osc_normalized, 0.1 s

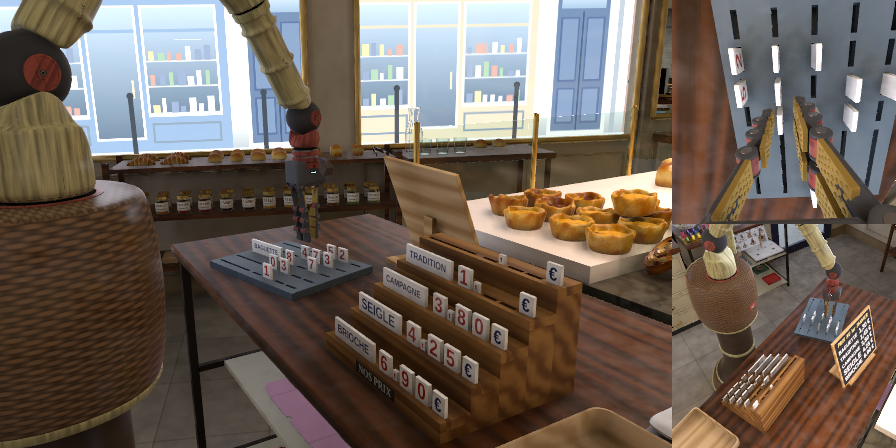R 628 141 95, 1 0 -100, -99 -12 -1, 21. Base. Camera -115 -1021 473, 56 79 -25, 81 -58 -2

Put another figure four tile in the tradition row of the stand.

[0.008, 0.037, -0.017, 0.000, 0.000, 0.000, 0.68, 0.000, 0.000, 0.000]
